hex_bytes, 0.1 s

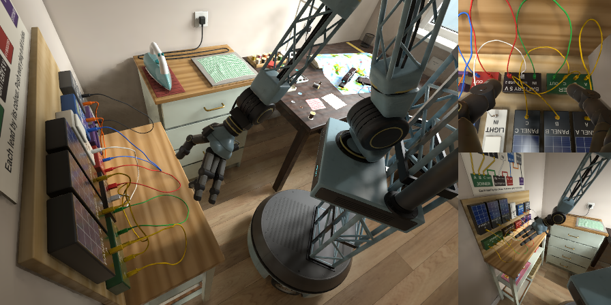R -71 560 419, -66 67 -33, 43 -1 -90, 96, tips 0 -61 176, 30 125 157, 0 58 178, -30 123 159. Base. Camera 1519, 8 75 66, 99 -10 0

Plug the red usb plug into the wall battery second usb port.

done
